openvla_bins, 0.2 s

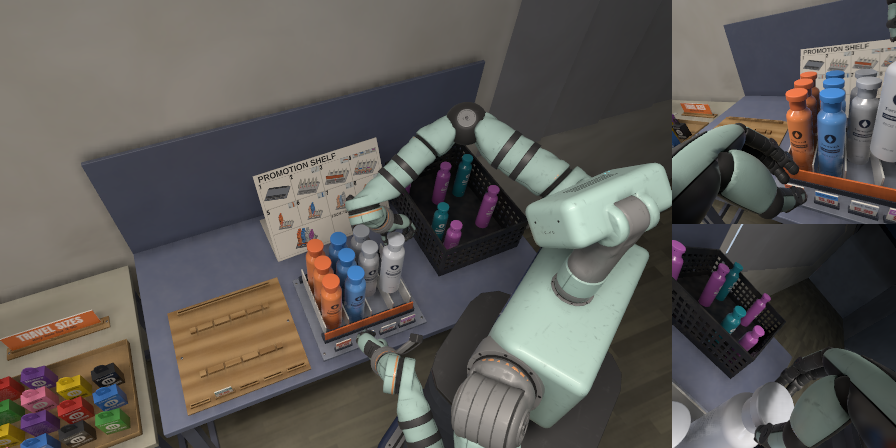R 153 38 1269, 2 62 79, 94 -29 20, 38, tips 12 14 104, 20 65 105, 5 65 105. L 99 281 1205, 29 10 95, 88 36 -30, 13, tips 13 -27 104, 20 -52 106, 6 -52 105. Base. Camera 1348, -1 -62 -79

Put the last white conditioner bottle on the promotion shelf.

110 142 125 129 110 107 73 128 128 128 128 128 128 128 128 128 128 128 128 128 128 128 39 128 128 128 128 128 128 128 128 128 128 128 128
